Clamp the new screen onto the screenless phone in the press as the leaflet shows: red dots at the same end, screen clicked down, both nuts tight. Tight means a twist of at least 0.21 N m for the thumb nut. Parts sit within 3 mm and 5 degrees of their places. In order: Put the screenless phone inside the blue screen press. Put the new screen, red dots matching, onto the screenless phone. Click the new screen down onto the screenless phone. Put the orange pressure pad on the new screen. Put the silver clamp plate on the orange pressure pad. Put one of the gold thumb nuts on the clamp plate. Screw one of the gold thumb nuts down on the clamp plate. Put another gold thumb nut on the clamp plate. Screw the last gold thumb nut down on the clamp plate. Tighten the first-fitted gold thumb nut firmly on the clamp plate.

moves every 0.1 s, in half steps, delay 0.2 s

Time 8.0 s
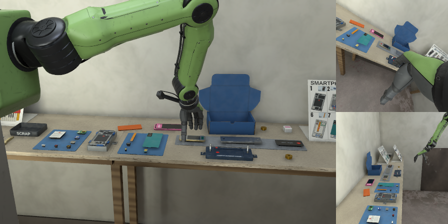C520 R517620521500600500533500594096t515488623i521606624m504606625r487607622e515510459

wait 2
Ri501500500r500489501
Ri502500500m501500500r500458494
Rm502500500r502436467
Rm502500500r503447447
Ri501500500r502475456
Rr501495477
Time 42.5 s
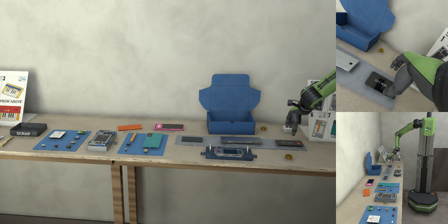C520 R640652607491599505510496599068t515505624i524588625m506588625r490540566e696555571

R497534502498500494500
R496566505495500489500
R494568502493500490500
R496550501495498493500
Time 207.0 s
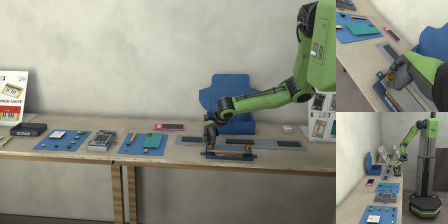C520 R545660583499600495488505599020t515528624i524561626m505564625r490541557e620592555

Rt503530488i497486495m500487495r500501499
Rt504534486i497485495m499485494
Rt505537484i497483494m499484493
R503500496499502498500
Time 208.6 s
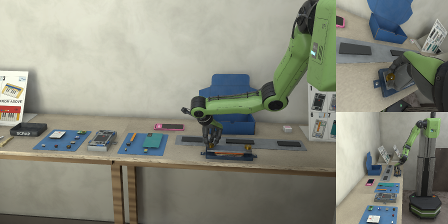C520 R545660584498600499573502568019t514528624i526560625m506564625r490543556e598595548

R500500496505528497500
R500500496
R500500496500502500500t508536484i495483493m499482492
hold
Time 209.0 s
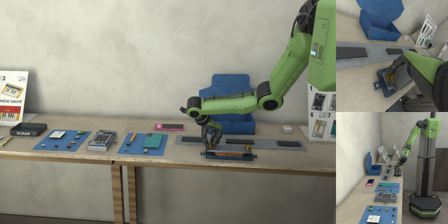C520 R545660584500600502583499556019t513529624i526560626m506565625r490543556e593595547

hold
R500500496500498500500t506528489i497487495m500486494
R502500495500496500500t501510498i499495499m500495499
R503500496498496501500t499499500i501500500m500501500
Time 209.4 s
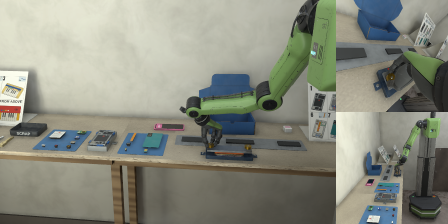C520 R545660584501600502584499555019t514529624i524561626m505565625r490543556e592594547

R501500497498492501500t499498500i500501500m500502500
R502502499493466503500t499497499i500503499m500503499
R502502499490438507500t499496500i500503500m500504500
R503500501490420507500t500492500i500511499m500509500r500498504
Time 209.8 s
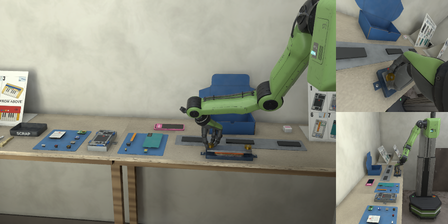C520 R545660583500600501581499559024t514526624i525564626m506567626r490543556e595595548

R501498502494414505500t501494500i499511499m500505500r500497506
R499500503497414504500t501497500r500497507
R497502499500414504500t501500500i499501500r500499506
R496500497504414503500r500500504
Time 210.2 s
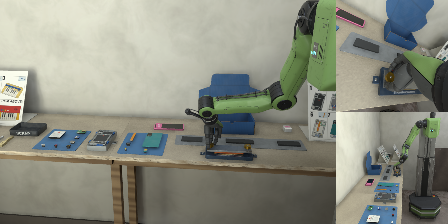C520 R546660583498600495543506590038t514520624i525572625m506574625r490541559e608595551

R498500496505416502500r500501503
R501500497510416502500t500501500
R501502497512416503500i500499500
R501500497513416505500
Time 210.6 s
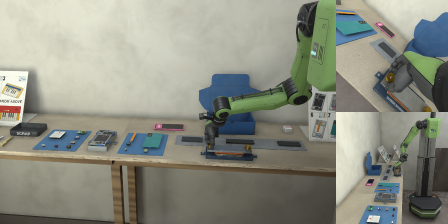C520 R546660583500600496476503597039t515520624i524574625m506573625r490540565e625589557

R503500496514422507500
R503500496509450505500
hold
hold
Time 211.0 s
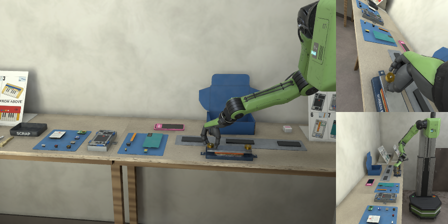C520 R546660583497600505431495572038t515521624i524573625m506573625r490541566e633583562

hold
Rt500504500i500495500m500495500
Rt501504500
Ri500495500
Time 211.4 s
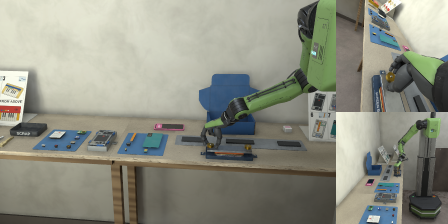C520 R546660583496600506425493566037t514521624i524573625m506573625r490541566e634582563

Rt500504500i500495500m500495500
Rt500504500i500495500
Ri500501500m500495500
Rt500504500i500501500m500501500
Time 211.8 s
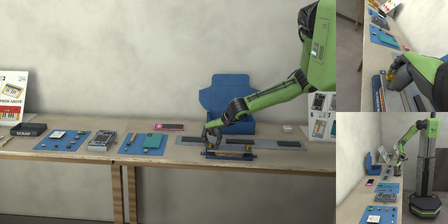C520 R546660583496600506425493566029t515524624i524568625m506568625r490541566e634582563

Rt500504500
Rt501500500i500499500m500499500
Rt501512497i499492498m500491497r500500499
Rt503525491i498486496m500485495r500500497
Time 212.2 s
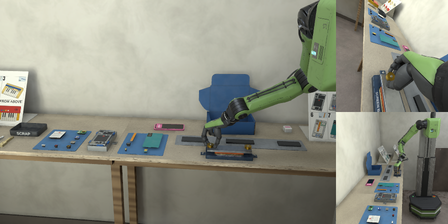C520 R546660583496600506425493566025t515528625i524568626m506568626r490541566e634582563

Rt504535485i497482494m499482492
R498500501497514499500r500500497
R496500502492538497500t505534485i498482494m499482492r500500497
R497498504489558496500
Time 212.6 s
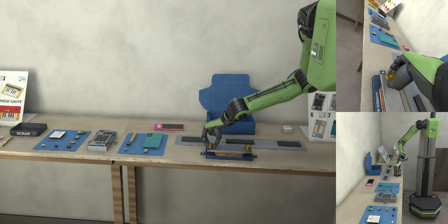C520 R546660583496600506426494567020t514530624i524566625m505565625r490541563e634582563

R497498504488566497500r500500497
R497500504489568496500
R499500503490568498500t510535485i496485495r500501497
R499500503493568499500
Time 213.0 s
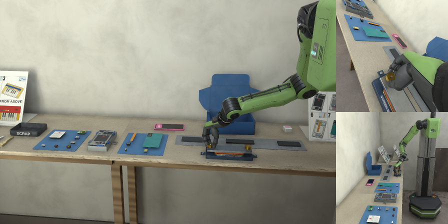C520 R546660583499600498464502593019t509529624i525563625m505564625r490541559e627589558

R498498501495568498500t513535484m501485493r500501498
R498498501496554497500
R500500500t514536484i496485494r500501498
R502500499500508500500
